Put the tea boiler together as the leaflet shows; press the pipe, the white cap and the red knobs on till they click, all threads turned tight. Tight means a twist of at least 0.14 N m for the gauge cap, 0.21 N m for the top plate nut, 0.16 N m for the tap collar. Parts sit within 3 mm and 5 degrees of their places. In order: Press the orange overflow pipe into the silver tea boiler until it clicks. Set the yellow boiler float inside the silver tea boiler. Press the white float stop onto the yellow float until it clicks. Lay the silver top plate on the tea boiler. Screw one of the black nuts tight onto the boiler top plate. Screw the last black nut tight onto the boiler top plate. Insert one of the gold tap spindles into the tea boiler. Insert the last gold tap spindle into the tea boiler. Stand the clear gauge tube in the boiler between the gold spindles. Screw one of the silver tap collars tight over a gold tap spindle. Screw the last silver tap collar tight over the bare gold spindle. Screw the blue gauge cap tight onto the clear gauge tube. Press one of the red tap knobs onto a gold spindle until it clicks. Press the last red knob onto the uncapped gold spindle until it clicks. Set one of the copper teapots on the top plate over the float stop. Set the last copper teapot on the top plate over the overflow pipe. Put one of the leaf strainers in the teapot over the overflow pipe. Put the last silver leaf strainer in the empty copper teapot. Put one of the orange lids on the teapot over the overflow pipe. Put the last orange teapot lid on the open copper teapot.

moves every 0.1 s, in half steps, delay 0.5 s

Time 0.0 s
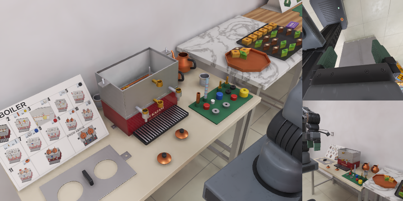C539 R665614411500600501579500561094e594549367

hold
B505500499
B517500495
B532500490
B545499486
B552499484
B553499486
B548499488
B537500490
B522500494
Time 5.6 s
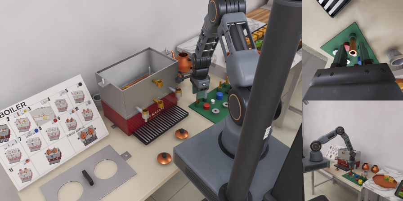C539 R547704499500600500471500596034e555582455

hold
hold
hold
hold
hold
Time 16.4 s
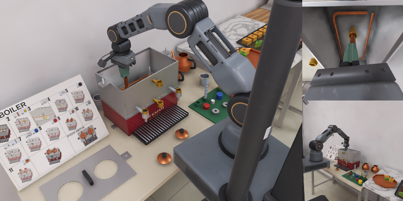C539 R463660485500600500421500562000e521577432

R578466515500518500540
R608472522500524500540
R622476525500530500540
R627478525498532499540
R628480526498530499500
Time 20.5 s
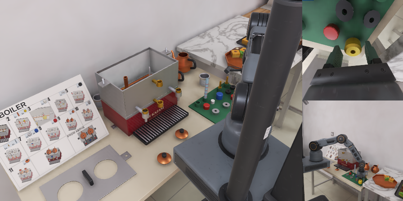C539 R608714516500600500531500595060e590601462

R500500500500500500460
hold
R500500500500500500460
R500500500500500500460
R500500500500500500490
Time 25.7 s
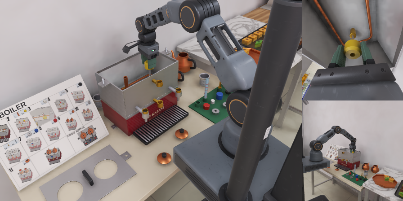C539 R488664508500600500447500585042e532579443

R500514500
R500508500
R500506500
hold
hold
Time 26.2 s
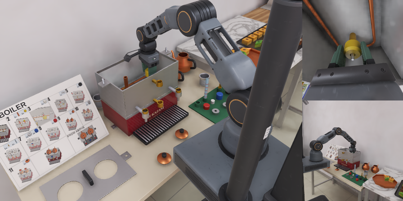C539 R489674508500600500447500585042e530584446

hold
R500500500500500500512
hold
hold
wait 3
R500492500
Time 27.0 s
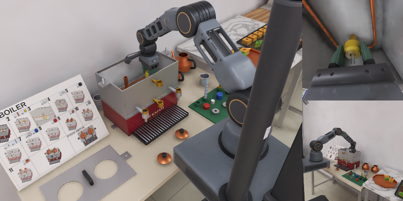C539 R488676508500600500447500585042e530585447

R500478500
R500456500
R503430499
R521412498501508503500
R549406496502520505500
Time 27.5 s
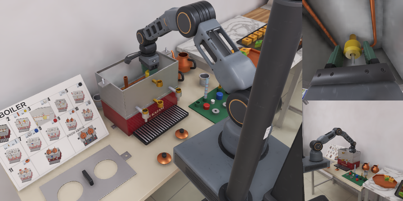C539 R488676508500600500447500585054e530585447

R579420496504530509500
R600442493505538512500
R612464493503542515500
R617480491502544514500
R617502491502546514500
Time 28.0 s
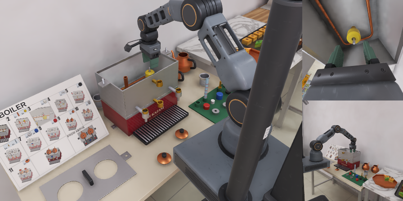C539 R492659508499600500451499587054e533577443

R613526491501544516500
R605550493499540515500
R596570493498536512500
R587582493498532512500
R582586493498530512500
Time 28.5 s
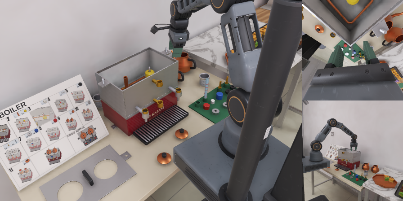C539 R521647506487599507488492599054e551561432

R580590494498530512500
R573596495496528512500
R561602495497522510500
R547608497498516508500
R530608498500512504500
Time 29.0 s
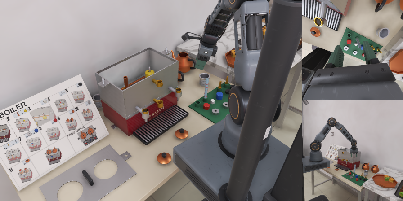C539 R548664505476596512525494597054e563560433

R514600498
R504576500500502500500
R501548498
R500526500
R500512500
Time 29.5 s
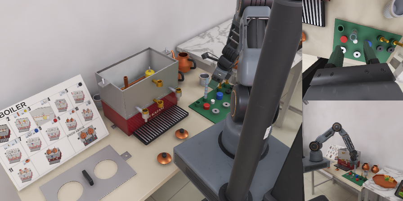C539 R565692504470594515545500589054e574573448

R498504499
hold
hold
hold
R500500500500500500477
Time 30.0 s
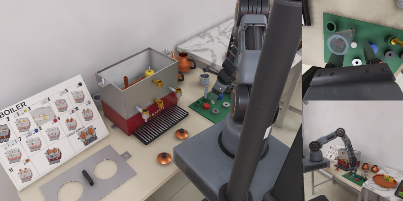C539 R566708504470594516547500588054e576585457

hold
hold
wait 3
R500502500
R501508503
R501518503
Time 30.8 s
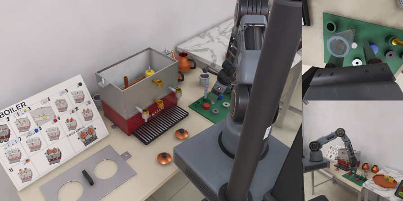C539 R566708504470594516547500588049e576586457

R501528503
R500534500
R500530500
R500522500
R500510500
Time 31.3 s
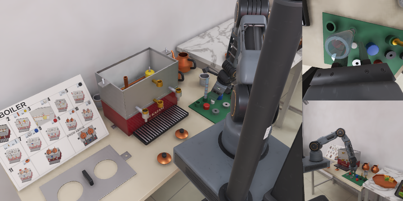C539 R566709504470594516547500588031e576586458

hold
hold
R500500500500500500469
hold
hold
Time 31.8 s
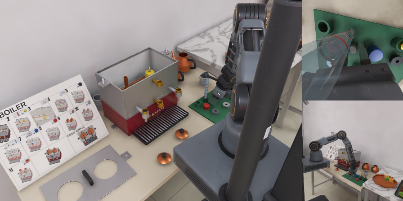C539 R566717504470594516547500588031e577592461

hold
hold
hold
hold
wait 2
R500496500
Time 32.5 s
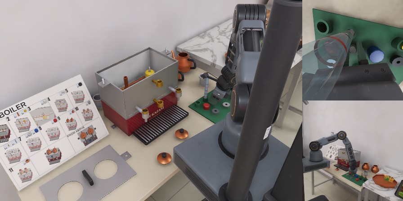C539 R566717504470594516547500588020e577593461

R500490500
R500482500
R500470500
R500438500
R500408500
R500386500
R498374499
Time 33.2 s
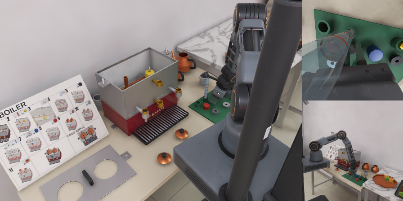C539 R566716504470594516547500588018e577592461

R491370500498494499500
R477372501500484496500
R453382505499470493500
R429394506498456490500
R409414507499442488500
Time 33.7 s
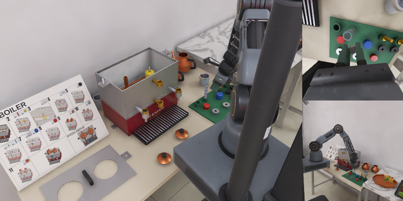C539 R566693504470594517547500588018e575577451

R394430508498432490500
R383448509497424492500
R377464511497420494500
R373484511495418497500
R371500510493416501500
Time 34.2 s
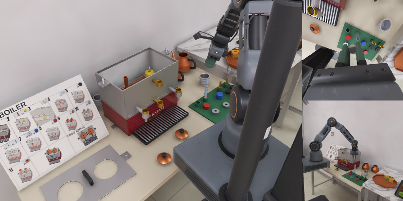C539 R554660505473596508521497598018e568561434

R372518508491418504500
R376532508489422508500
R387536509490428511500
R403534509491438513500
R439530505493462510500
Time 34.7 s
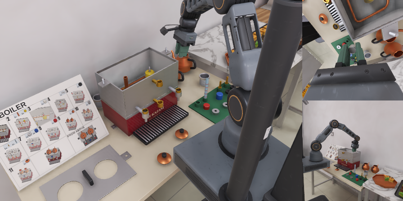C539 R521650507481597487449501586018e554564437

R474528502497484505500
R493518501499494502500
R497508501
hold
hold
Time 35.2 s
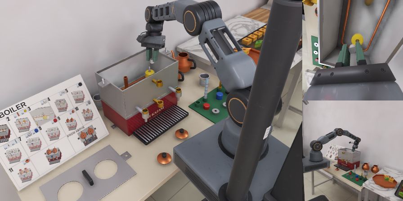C539 R490658508489594468406501535018e536586451

hold
hold
R502504501
R502508501
R502510501
R502512501
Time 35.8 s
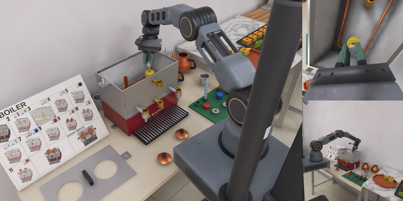C539 R488661508490594467405500530018e533591453

R500514500
R500514500
R500514500
R500514500
R501518498
R499526497
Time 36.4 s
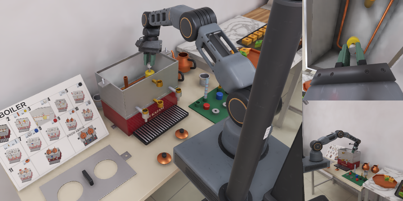C539 R489663508490594467405500531018e533592453

R499528497
R499532497
hold
hold
R501524498
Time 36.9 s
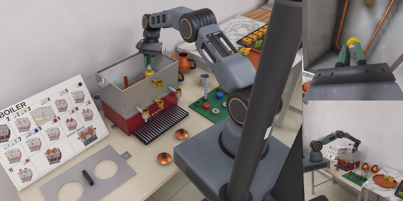C539 R489665508489594467405500531018e533593454

R501516498
R500514500
hold
hold
R500506500
R500498500
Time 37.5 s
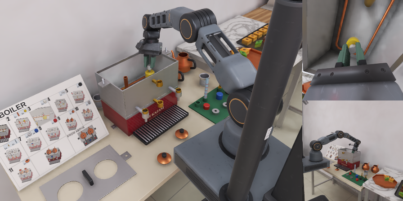C539 R489665508489594468405500531018e533593454

R500496500
hold
hold
R500500500500500500500
hold
hold
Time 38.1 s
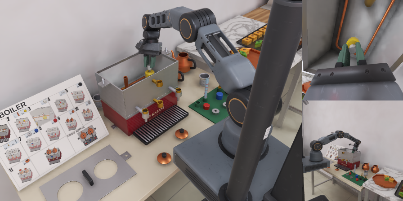C539 R489665508490594467405500531018e533593454

hold
R500500500500500500511
hold
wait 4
R500494500
R502478501498500499500
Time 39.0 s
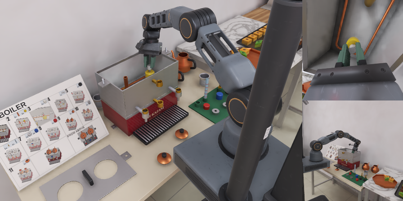C539 R489665508489594468405500530022e533592454

R497458494499504497500
R486444475501514494500
R471444447501526489500
R456458419503540486500
R444472399505552482500
R441476393504556479500
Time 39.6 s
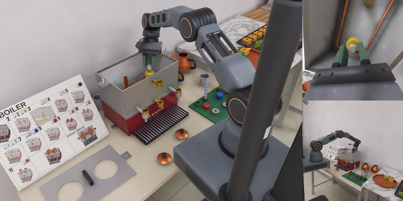C539 R489663508490594467405500530029e533592453

R441478393503558481500
R440484395505558482500
R439490392506558485500
R439502392506558485500
R441514393505558487500
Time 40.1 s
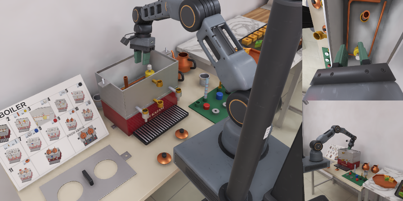C539 R479651491491596472419509558029e531576440

R440526395504558488500
R441536397506558489500
R445550402506556489500
R448560405505554491500
R448568408505552494500
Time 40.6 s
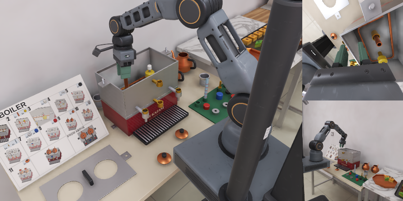C539 R463648461494598481463515592029e528566422

R449572411507550495500
R450574413505548494500
R450574413505548496500
R450576413506550497500
R453578417506546497500
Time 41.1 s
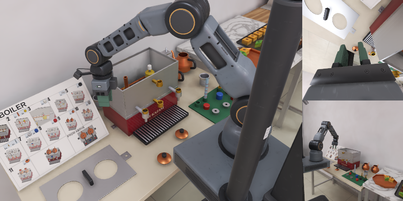C539 R447659433497599489517511598029e518568411

R461586432505538498500
R471592451504530500500
R483594471502518501500
R490582488500508500500
R496558498
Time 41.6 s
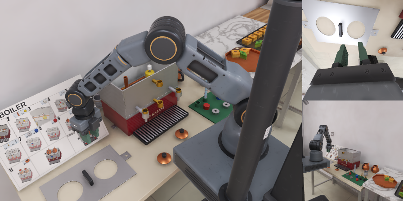C539 R434680408499600496560503580029e503581400

R499534502
R501516503
R501506503
hold
hold
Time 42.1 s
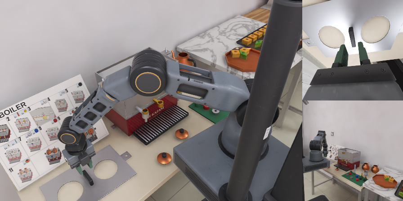C539 R427704395501600500577500564029e492600394

R501510498
R502520496
R499532497
R500538500
R500536500
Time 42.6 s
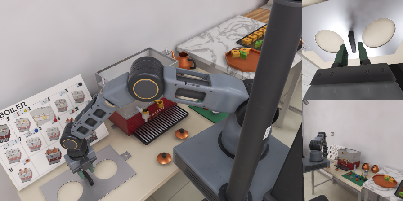C539 R427709395500600500577500564029e491603394

R500526500
R500514500
hold
hold
R500498500500500500470
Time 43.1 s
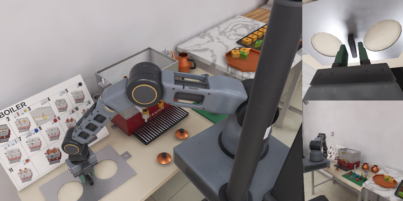C539 R427716395500600500577500564029e490608394

hold
hold
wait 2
R500500500
hold
R500496500
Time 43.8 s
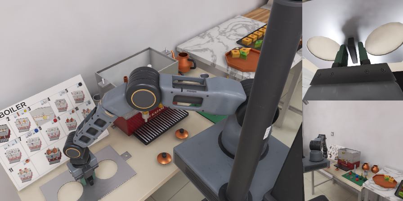C539 R427719395500600500577500564029e489611394

R500492500
R500482500
R500470500
R500450500
R500424500
R500396500
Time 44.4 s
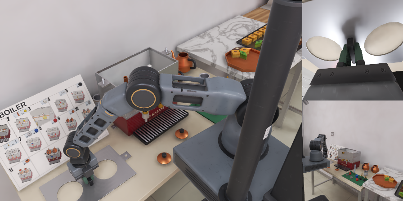C539 R427719395500600500577500564014e489611394

R500382500
R500374500
R501370503
R505368512
R510374523
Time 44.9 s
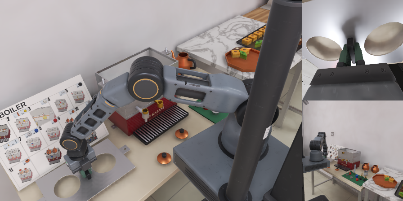C539 R427706395500600500577500564014e491603394

R521382542
R530392560
R540406579
R544422593
R548434599502498501500
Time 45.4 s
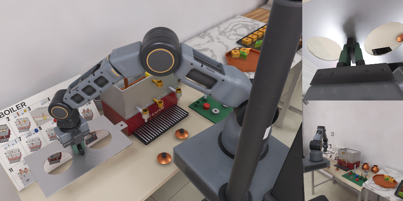C539 R428672397500600500577500564014e501583394

R551440603
R551446605
R554454609
R555464612500500500500
R556474614
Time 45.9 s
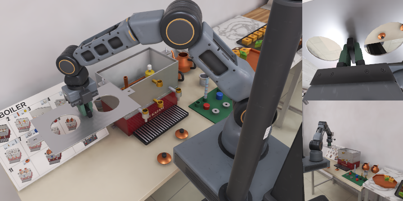C539 R437647417500600499577500564014e515568401

R556488614501498498500
R556500614
R554510613
R554518613500500500500
R553522611
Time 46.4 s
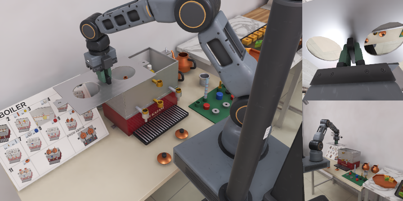C539 R452635446499600500576501565014e525562410

R551522605
R544520590502500501500
R534518569
R520518540
R507518517
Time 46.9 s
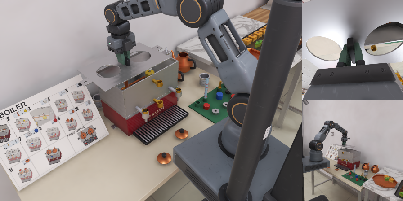C539 R466638478500600499575500567014e529565423

R502512505
R501504503500498500500
hold
hold
hold
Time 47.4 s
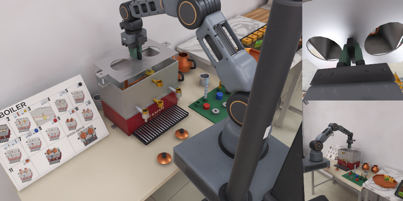C539 R475644496500600500575500566014e530572434

hold
R501500498
R502504501
R502506501
R500506500
R501506498
R501506498
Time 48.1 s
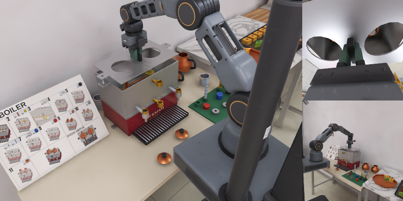C539 R475646497500600500574500567014e529573435

R501508498
R500508500
R500506500
R500504500
R501506498
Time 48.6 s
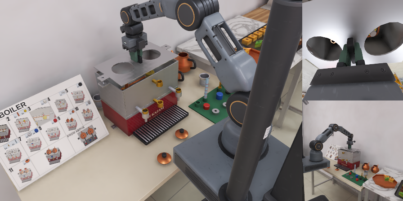C539 R476648497500600500574500567014e529574435

R500506500
R500506500
hold
R501500498
hold
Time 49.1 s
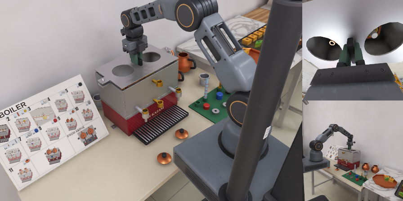C539 R476651497500600500574500567014e528574436

hold
hold
R502498501500500500527
hold
hold
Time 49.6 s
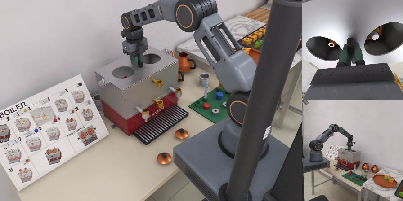C539 R476654497500600500574500567014e528575436

hold
hold
R501500498
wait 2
R500496500
R500482500
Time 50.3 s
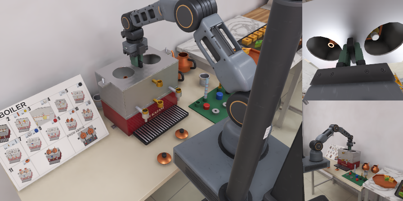C539 R476654497500600500574500567020e528575436

R500462500
R502436501
R516422504
R552434513
R585462523500498500500
